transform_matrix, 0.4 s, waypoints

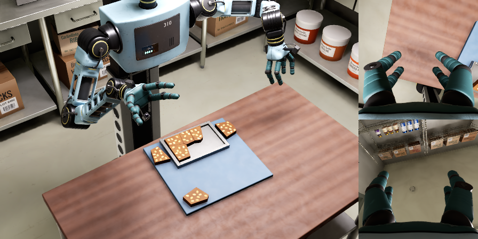R 528 -264 417, 92 5 39, -12 98 16, 112, tips 19 -66 131, 19 66 131, -19 66 131, -19 -66 131. L 446 341 200, 35 9 -93, 26 -97 0, 66, tips 19 41 131, 19 -41 131, -19 -40 131, -19 40 131. Base. Camera 1332 -731 1236, -60 41 -69, 56 83 1
right matrix: 0.373 -0.116 0.921 0.528 0.192 0.980 0.045 -0.264 -0.908 0.160 0.388 0.417; gripper: 0.112; thumb: 0.019 -0.066 0.131; index: 0.019 0.066 0.131; middle: -0.019 0.066 0.131; ring: -0.019 -0.066 0.131
left matrix: 0.899 0.260 0.352 0.446 0.242 -0.966 0.093 0.341 0.364 0.001 -0.931 0.200; gripper: 0.066; thumb: 0.019 0.041 0.131; index: 0.019 -0.041 0.131; middle: -0.019 -0.040 0.131; ring: -0.019 0.040 0.131
base: 0.000 0.000 0.000

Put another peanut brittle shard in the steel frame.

right matrix: -0.310 0.257 0.915 0.534 0.855 0.496 0.151 -0.210 -0.415 0.830 -0.373 0.273
left matrix: 0.900 0.259 0.351 0.446 0.242 -0.966 0.093 0.341 0.363 0.002 -0.932 0.200
